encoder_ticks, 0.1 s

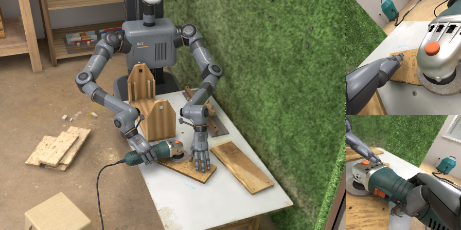R joints 54 48 -55 80 69 -40 27, 729 -141 351, 2 32 -95, 95 28 12, 37, tips 24 13 126, 26 74 125, 6 60 124, -14 57 119. L joints 61 26 -56 62 46 -64 40, 736 85 318, -13 1 -99, -98 12 13, 29, tips 58 -103 74, 33 -143 96, 6 -153 101, -22 -145 97. Torso joints 89. Base. Camera 2218 -427 1711, -78 20 -59, 24 97 1
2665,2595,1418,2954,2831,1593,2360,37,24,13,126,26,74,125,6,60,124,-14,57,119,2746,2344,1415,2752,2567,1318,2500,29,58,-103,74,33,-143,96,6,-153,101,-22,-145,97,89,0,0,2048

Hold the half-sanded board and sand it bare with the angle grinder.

2675,2589,1418,2944,2838,1586,2352,22,24,37,124,26,55,121,6,50,120,-14,54,118,2765,2315,1412,2684,2618,1296,2459,13,58,-104,74,33,-143,96,6,-136,117,-22,-145,97,88,0,0,2048
